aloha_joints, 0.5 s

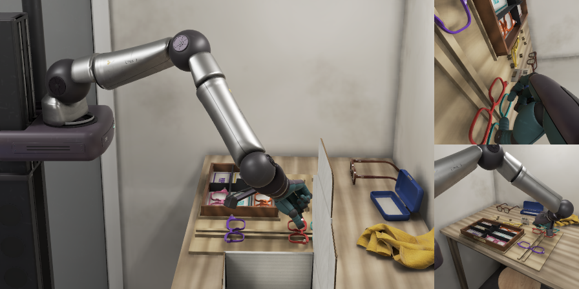R joints 18 74 -32 65 -90 -76 2, 650 -224 46, 59 -2 -81, 6 100 2, 17, tips 17 25 107, 17 70 108, 6 43 74, -10 40 66, -22 39 60. Torso joints 725. Base. Camera 469 -1728 731, -1 95 -31, 100 1 -1
[0.321, 1.287, -0.557, 1.132, -1.568, -1.333, 0.028, 0.18, 0.017, 0.025, 0.107, 0.017, 0.070, 0.108, 0.006, 0.043, 0.074, -0.010, 0.040, 0.066, -0.022, 0.039, 0.060, 0.725, 0.000, 0.000, 0.000]

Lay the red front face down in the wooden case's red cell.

[0.340, 1.344, -0.535, 1.098, -1.546, -1.329, -0.005, 0.17, 0.017, 0.027, 0.107, 0.017, 0.067, 0.108, 0.006, 0.044, 0.074, -0.010, 0.040, 0.065, -0.022, 0.039, 0.060, 0.725, 0.000, 0.000, 0.000]
